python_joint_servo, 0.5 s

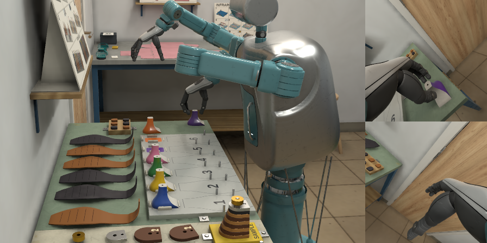R joints 114 81 -70 117 82 -85 36, 503 -378 209, 0 0 -100, 100 0 0, 96, tips 15 -12 123, 24 105 124, 6 106 125. L joints 114 -17 -96 115 65 -101 126, 338 -124 53, 0 0 -100, -100 9 0, 34, tips 15 -22 124, 24 -72 126, 6 -71 125. Torso joints 165. Base. Camera 600 1602 602, -12 -94 -32, -99 12 2
right.servo_j([1.993, 1.406, -1.224, 2.047, 1.434, -1.482, 0.632])
right.gripper.move(0.096)
right.move_thumb(0.015, -0.012, 0.123)
right.move_index(0.024, 0.105, 0.124)
right.move_middle(0.006, 0.106, 0.125)
left.servo_j([1.995, -0.296, -1.676, 2.003, 1.126, -1.759, 2.196])
left.gripper.move(0.034)
left.move_thumb(0.015, -0.022, 0.124)
left.move_index(0.024, -0.072, 0.126)
left.move_middle(0.006, -0.071, 0.125)
torso.move(0.165)
base.move(0.000, 0.000, 0.000)

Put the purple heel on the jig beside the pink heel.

left.servo_j([1.995, -0.295, -1.677, 2.004, 1.125, -1.757, 2.198])
left.gripper.move(0.022)
left.move_thumb(0.015, -0.028, 0.124)
left.move_index(0.024, -0.066, 0.126)
left.move_middle(0.006, -0.067, 0.125)
